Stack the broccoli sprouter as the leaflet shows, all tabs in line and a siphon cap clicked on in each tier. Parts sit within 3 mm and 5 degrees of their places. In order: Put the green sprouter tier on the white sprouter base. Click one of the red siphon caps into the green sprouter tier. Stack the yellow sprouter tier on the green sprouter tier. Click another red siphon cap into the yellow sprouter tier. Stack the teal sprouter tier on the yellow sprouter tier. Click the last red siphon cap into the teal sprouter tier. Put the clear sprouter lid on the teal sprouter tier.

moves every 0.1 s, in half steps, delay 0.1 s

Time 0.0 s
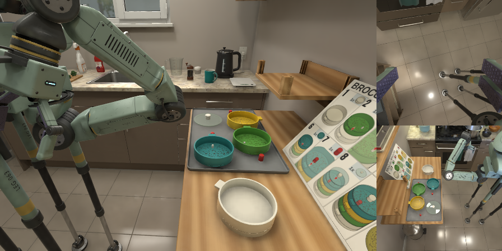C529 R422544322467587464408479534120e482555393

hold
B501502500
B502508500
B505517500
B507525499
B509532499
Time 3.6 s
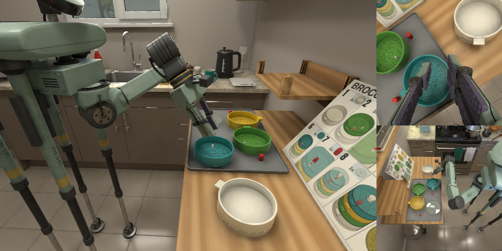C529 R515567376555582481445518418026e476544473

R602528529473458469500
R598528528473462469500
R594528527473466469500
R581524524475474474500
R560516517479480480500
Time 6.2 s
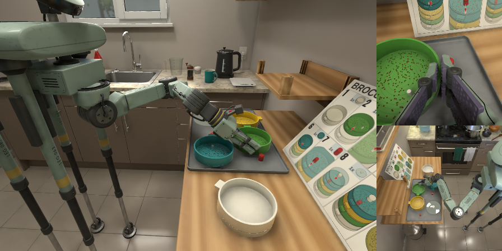C529 R551592387578559480475500403004e473569484

R500456500
R500446500
R500450500
R500456500
R501474498
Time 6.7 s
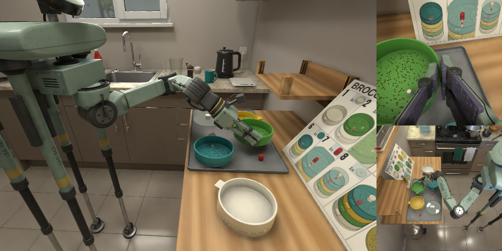C529 R551582387578559480475500403004e473564483

hold
R500498500
hold
R496498499
R478498484501492498500
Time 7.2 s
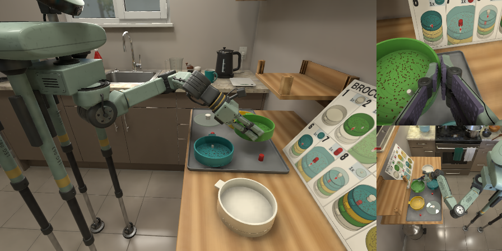C529 R551578387578559480475500403004e473562482

R455496465500484500500
R431492448500478500500
R418488437502472501500e551438422
R412490435502470501500
R414490436500470500500
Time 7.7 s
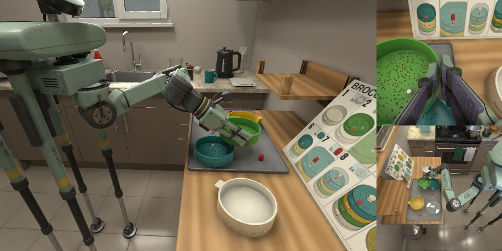C529 R536577376581559494493499400004e480554472

R427490447500476500500
R444492461500482500500e521452423
R469496479500490500500e505462455
hold
R500500500
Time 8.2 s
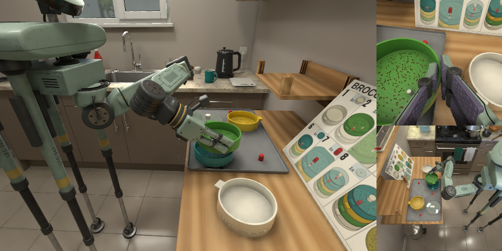C529 R521575366581558507509499400004e488542451

hold
R501500496502498501500
R511500474502490501500
R523502447500480500500
R534500421500470500500
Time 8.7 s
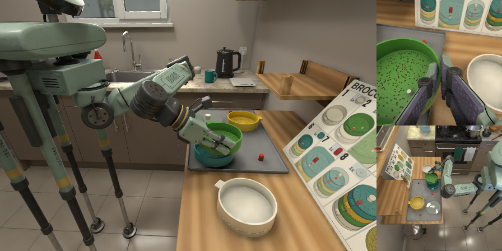C529 R523575363580559510513499401004e489541448

R541498402500464500500
R543496396499462497500
R545496395499460497500e493488339
R544498399499460497500e475484343
R543500403499464497500e463494345
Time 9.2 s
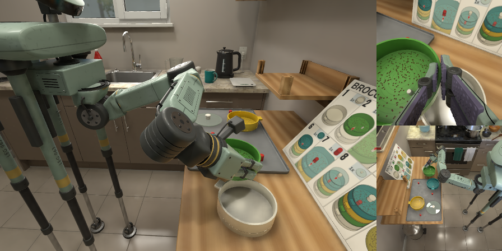C529 R534575338572559537546499411004e493540410

R535512413499472497500e465516365
R527522429499480497500
R515528458
R506530483
R503528499
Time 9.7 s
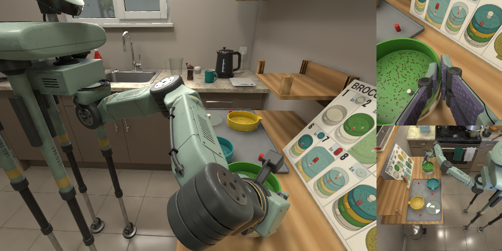C529 R540579320563558551563498423004e485544378

R502524501500500500500
R500514500
R500506500
hold
hold
R500500500500500500516
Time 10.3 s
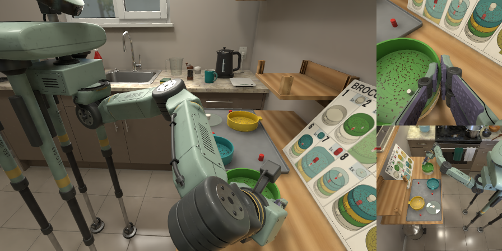C529 R541584320564558550563498422004e486546378

R500498500500500500520
hold
hold
hold
hold
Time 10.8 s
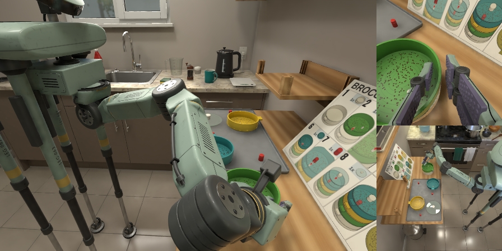C529 R541583320564559550563498422025e486546378

hold
R500496500
R497476497
R491454495e486472493
R490440499497500501500e484460498
R494440511494498504508e488458509
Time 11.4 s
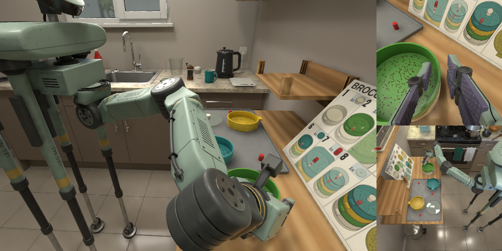C529 R540579320564559550563498422026e485544378

R503454533487496508500
R512474555478494514500
R521494573473490518500
R524504583470488519500
R524512583471488522500e527500598
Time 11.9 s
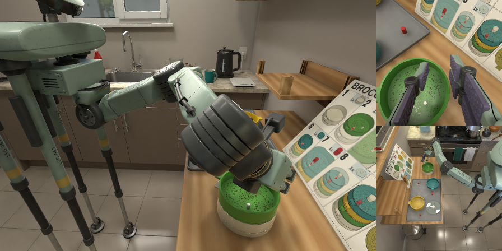C529 R541569330556571543567493426034e487536390

R524518583471486522500e521506596
R524522583471486522500e520514594
R525526581472486524500e518524589
R525526579472486524500e513526583
R525528579472484524500e509530577
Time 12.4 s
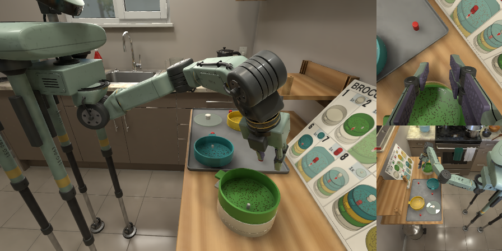C529 R548574351536589528576489436034e493539415

R525528579474484525500
R523528578474484525500
R522528578476484526500e497518563
R521526573479486524500e492508552
R517522559483488519500e495512539
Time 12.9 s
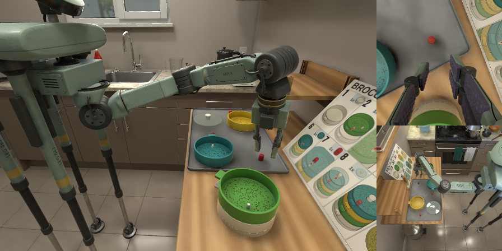C529 R554581371512599509586494450034e495547434

R512518544486492514500e499518527
R507508524493496508500
R503502510
hold
hold
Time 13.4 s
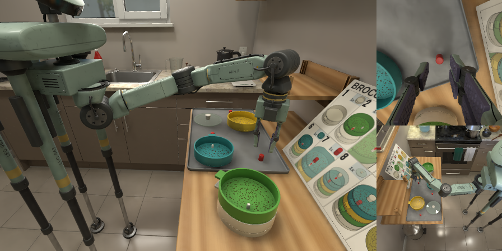C529 R557585381500600499590500456034e494549440

R500516500
R500532500
R500542500
R501536498
R500528500
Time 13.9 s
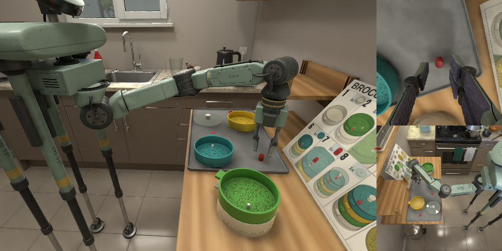C529 R557590381500600500590500456034e495552441

R500520500500500500466
R500514500
hold
R500502500
hold
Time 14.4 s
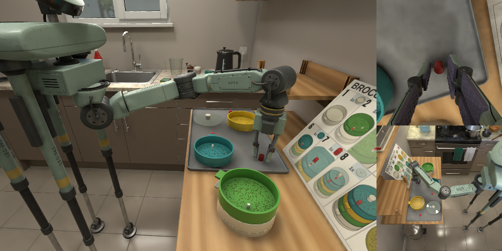C529 R557595380500600500590500456023e495555442

hold
R500498500
R500488500
R500472500
R500456500e498472489
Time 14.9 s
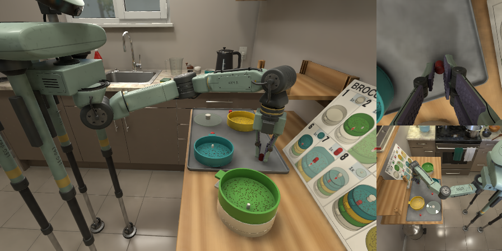C529 R557594380500600500590500456014e495555442

R498448499e496466488
R500450500
R500458500
R500474500
hold
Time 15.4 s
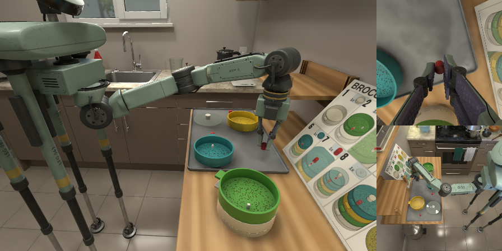C529 R557582380500600500590500456014e494548439

hold
hold
R490492480500494500500
R479482457500488500500
R468474434500482500500e502480463
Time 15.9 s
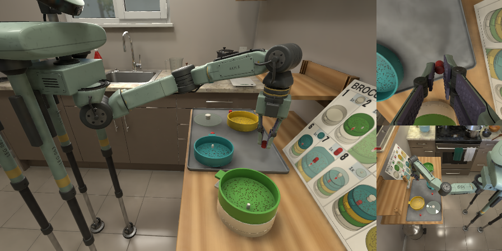C529 R556580378500600500591500459014e494547438

R462470421500478500500e501476454
R456468413500476500500e502476446
R457470411500476500500e501480443
R456474408500476500500e498482438
R456480408499476502500e497484435
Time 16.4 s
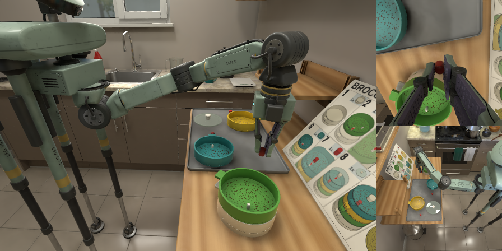C529 R545572357500600500597500478014e494542427

R456486408500476500500
R454492408500476500500
R457502411498478499500
R460510416498478499500e495500443
R467514431500482500500e491496452
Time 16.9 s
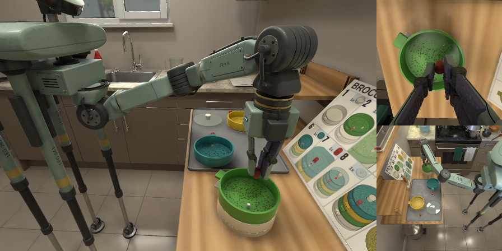C529 R534570333500600500600500499014e493540409

R475512449500486500500e494500464
R487508472
R495504490
hold
hold
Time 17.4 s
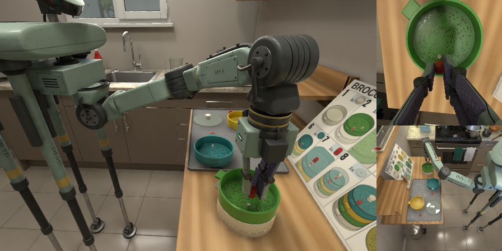C529 R529573324500600500600500507014e492540401

R501520504
R500538506
R500542506
R499532502
R500526500
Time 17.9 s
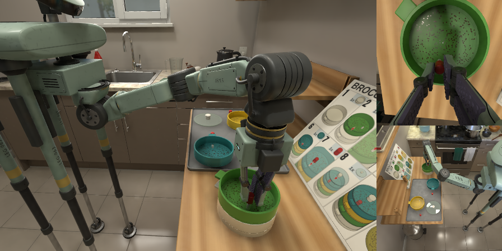C529 R529579325500600500600500507014e493543404

R502526501
R502526501
R500522500
R500518500
R500514500
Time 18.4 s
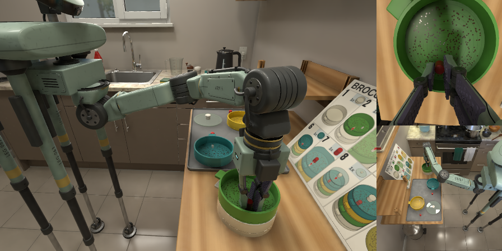C529 R529584325501600500600499507014e495546405

R500504500e497494501
R500494500
R500492500
R499492502
hold
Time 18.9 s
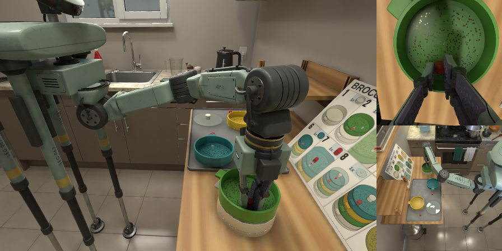C529 R529583325500600500600500507014e494545405

hold
R500502500
R501506498500500500512
hold
hold
hold
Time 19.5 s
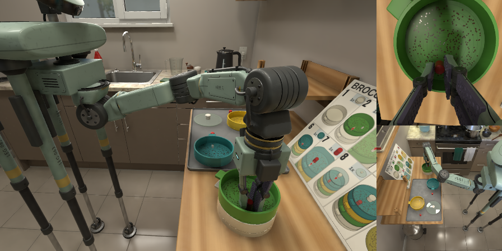C529 R529584325500600500600500507018e495545405

hold
hold
R500496500
R500476500
R499456504
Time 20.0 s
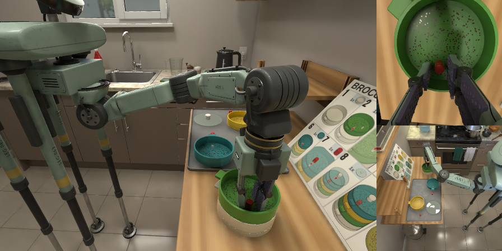C529 R529583325500600500600500507026e494545405

R502452524
R506462551500504500500e497478539
R512478581500510500500e502488573
R511488601500516500500e504496592
R512496610500520500500e501502600
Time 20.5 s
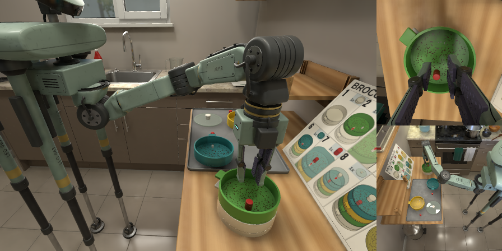C529 R531573337501600500600499502026e494541412

R513502613501522503500e495506598
R513504613501522503500e493512593
R514508611501522503500e487514591
R514508611502522501500e480508588
R513510613500522500500e469492589
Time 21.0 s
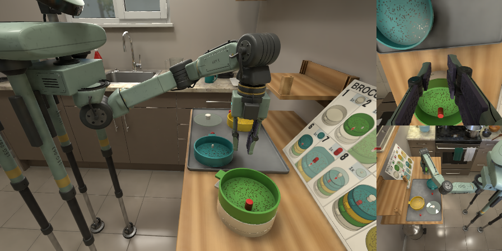C529 R535574366500600500598500483026e493543438

R512510612500522500500e466496585
R513510615502522501500e466504579
R513510613502524501500e471516570
R513512613501524503500e461502569
R512512610500522500500e453490566
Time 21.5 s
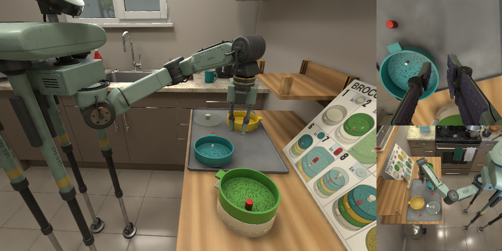C529 R538577396500600500593499462026e484544460

R512510610500520500500e455498561
R513510613502522501500e462512554
R516512612502522501500e466518548
R515510615500522500500e461504546
R512510612500522500500e459490539
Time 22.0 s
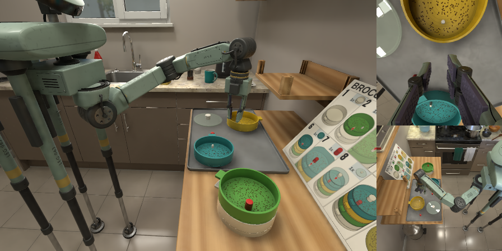C529 R542580425500600500584500445026e474545476

R512508612502522501500e463494534
R512508604503522499500e471506528
R510504586501518498500e482510521
R508502567500514500500e486508514
R505500535
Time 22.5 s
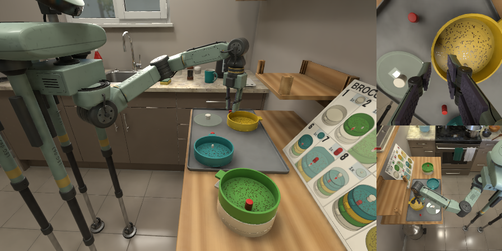C529 R545581451500600499572499431026e466546484

R502502513
hold
hold
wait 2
R501500498
hold
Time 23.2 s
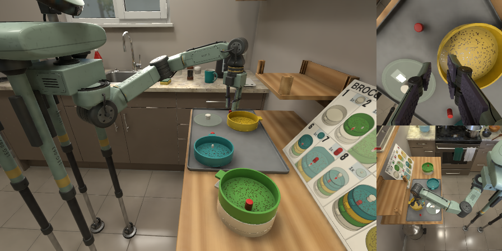C529 R546582454500600500571500429026e465546485

R501500498
hold
hold
R499516502
R499532502
R499542502
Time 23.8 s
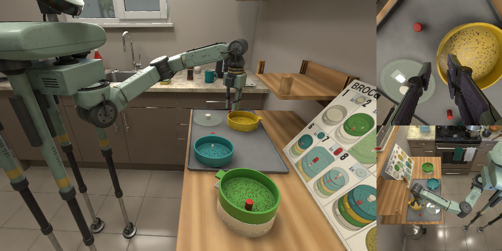C529 R546584454500600500571500429026e465547485

R500538500
R500532500
R500522500500500500474e497502503
R500514500e495498502
R500506500e499504502
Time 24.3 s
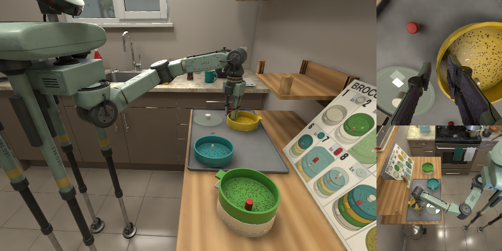C529 R546592454500600500571500429026e465551487

Re499504502
hold
hold
R500498500
R500488500
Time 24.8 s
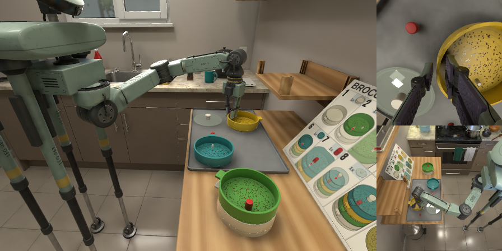C529 R546592454500600500571500429015e464551488

R500474500
R498458499
R500446500
R500446500
R501456498e502474488
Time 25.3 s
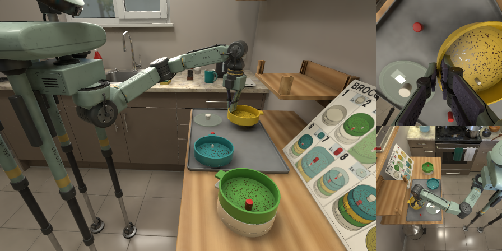C529 R546583454500600500571500429007e465548486

R500476500
R500490500
hold
R500500500
hold
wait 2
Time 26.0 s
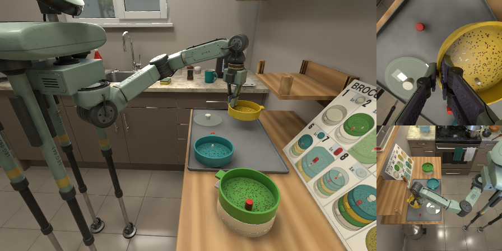C529 R546579454500600500571500429007e465545484

R499500502
hold
hold
hold
R490498473500486500500
R479496444501470498500
